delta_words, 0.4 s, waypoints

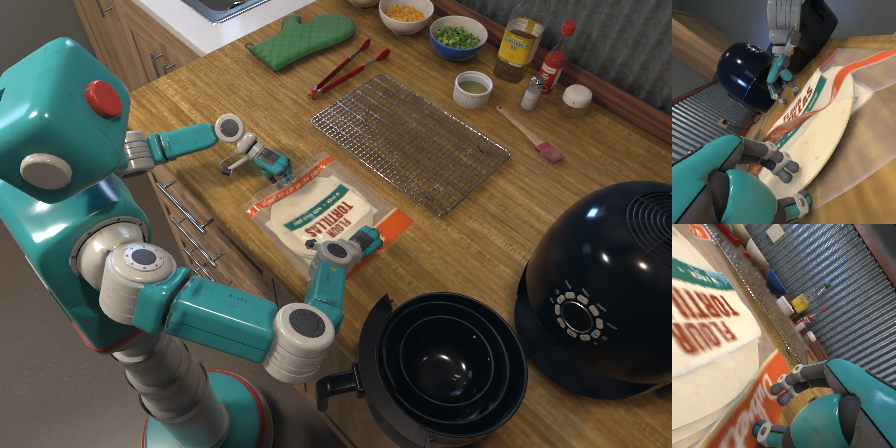R 70 839 558, 23 93 29, 59 -37 72, 19, tips 10 16 82, 15 45 83, 4 45 82, -7 26 43, -14 25 39. L -100 841 704, 32 93 -18, -82 37 44, 14, tips 10 -19 82, 15 -43 83, 4 -43 83, -6 -26 44, -14 -26 40. Camera 855, 1 81 59, 100 -1 0

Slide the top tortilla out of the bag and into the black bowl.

R down 1 near 1 tipaway 0 open 4t499496500i500500500m500500500l500500500 L right 1 near 2 tipaway 0 open 1t500502501i500500500m500500500r500500500l500500500
